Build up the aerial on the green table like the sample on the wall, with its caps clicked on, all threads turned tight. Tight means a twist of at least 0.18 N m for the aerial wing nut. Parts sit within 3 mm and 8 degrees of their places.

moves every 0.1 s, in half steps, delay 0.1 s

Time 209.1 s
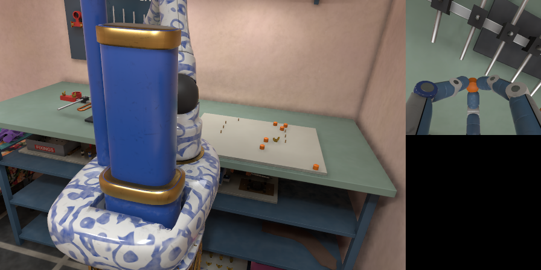C524 R444587561501600500409500541013t500484645i512507645m488507645e473492493

R368502480500500500500
R391502482
R413500485
R440498489
R462500493
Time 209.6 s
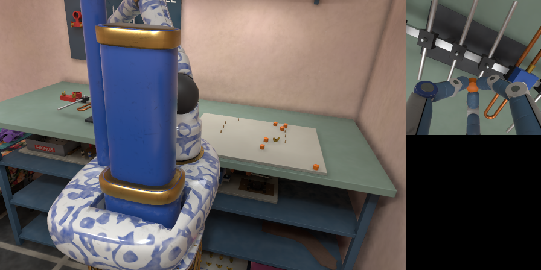C524 R411588555501600500409501541013t500484645i512507645m488507645e457499495

R482500497
hold
hold
hold
hold
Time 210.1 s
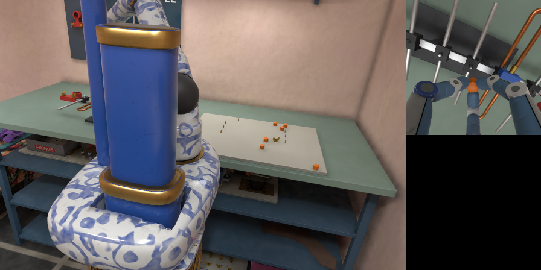C524 R406588554500600500409500541013t500484645i512507645m488507645e455501495

B500505500
B500514500
B500524500
B500532500
B500537500
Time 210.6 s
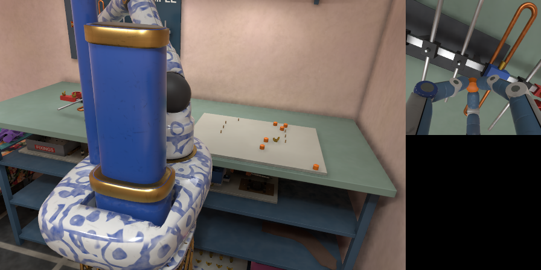C524 R400587556500600500409500541013t500484645i512507645m488507645e449501496

B500540501
B501540501
B501537500
B500532500
B500524500
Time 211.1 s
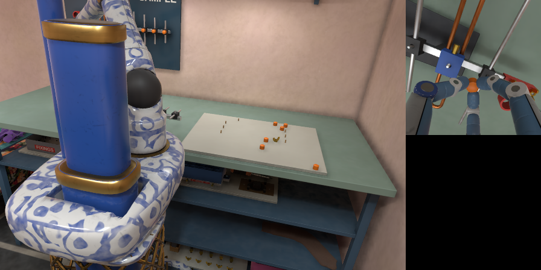C524 R378588562500600500409500541013t500484645i512507645m488507645e429501501

B500515500
hold
hold
hold
R500504500
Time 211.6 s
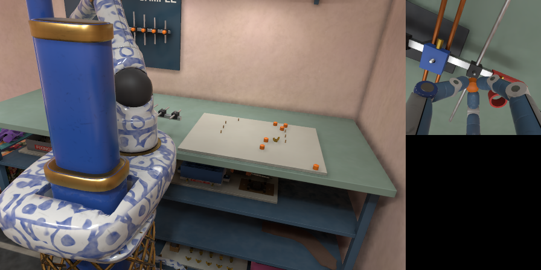C524 R373587563500600500409500541013t500484645i512507645m488507645e422501503

R500508500
R500510500497500501500
R498510499
R498510499
R500510500497500501500i490494495m509496496
